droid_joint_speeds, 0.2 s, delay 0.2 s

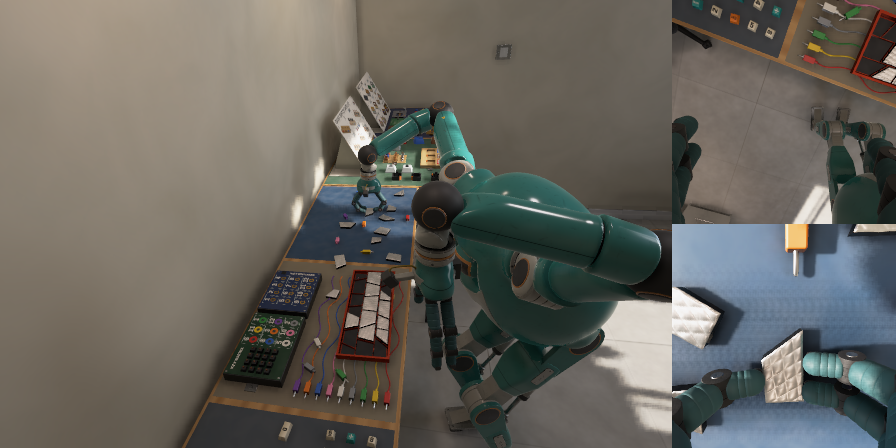R joints 94 128 -81 123 104 -69 32, 341 -483 6, 0 -1 -100, 96 -26 1, 25, tips 0 -22 129, 12 21 130, -12 20 131. L joints 51 135 0 104 -44 100 -66, 368 378 266, 0 0 -100, 0 -100 0, 126, tips 0 75 145, 12 -74 147, -12 -74 147. Torso joints 348. Base. Camera 535 865 786, -4 -85 -52, -99 9 -8

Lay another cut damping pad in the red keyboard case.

[0.00, 0.00, 0.00, 0.00, 0.00, 0.00, 0.00, 0.93, 0.000, 0.019, -0.010, 0.000, 0.002, -0.008, 0.000, -0.018, -0.003, 0.00, 0.00, 0.00, 0.00, 0.00, 0.00, 0.00, 0.00, 0.000, 0.000, 0.000, 0.000, 0.000, 0.000, 0.000, 0.000, 0.000, 0.000, 0.000, 0.000, 0.00]
